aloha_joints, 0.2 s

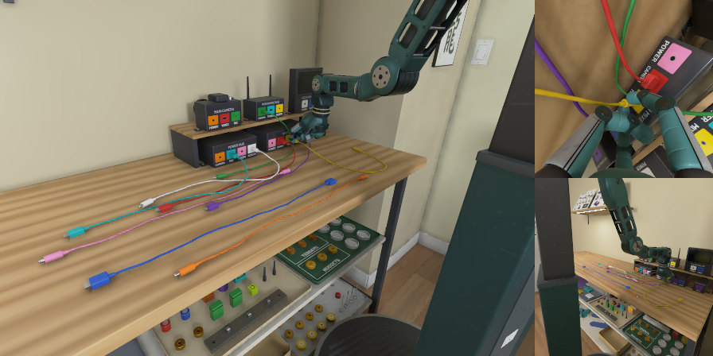R joints -2 19 68 1 -84 -13, 586 39 33, 66 18 -73, 70 19 68, 21, tips 0 30 106, 12 7 151, -11 7 151. Torso joints 816. Base. Camera -311 623 370, 81 -41 -42, -45 -89 1
[-0.029, 0.328, 1.192, 0.011, -1.465, -0.233, 0.14, 0.000, 0.030, 0.106, 0.012, 0.007, 0.151, -0.011, 0.007, 0.151, 0.816, 0.000, 0.000, 0.000]

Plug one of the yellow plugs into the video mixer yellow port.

[-0.031, 0.348, 1.160, 0.011, -1.453, -0.233, 0.04, 0.000, 0.030, 0.106, -0.007, -0.004, 0.138, 0.007, -0.004, 0.138, 0.816, 0.000, 0.000, 0.000]
